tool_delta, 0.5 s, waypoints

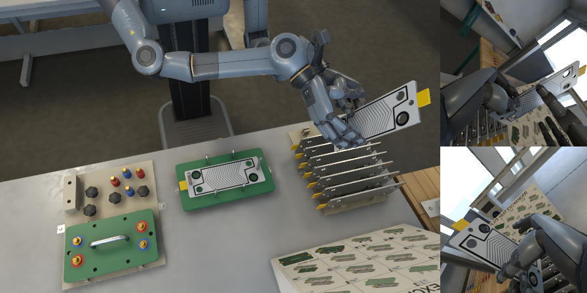R 317 485 372, 95 28 -16, -23 23 -94, 96, tips 17 -13 122, 29 106 123, 6 107 125, -18 107 121. L 342 538 426, 3 10 -99, -98 -22 -5, 0, tips 17 -39 123, 24 -53 125, 6 -53 124, -14 -43 56. Base. Camera 803, 1 86 52, 100 -2 0

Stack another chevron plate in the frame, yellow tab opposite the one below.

R504494542500502497500t500500500i500500500m500500500r500500500 L500500500500500500500t505472487i498519491m500510495r500500500 B500500500
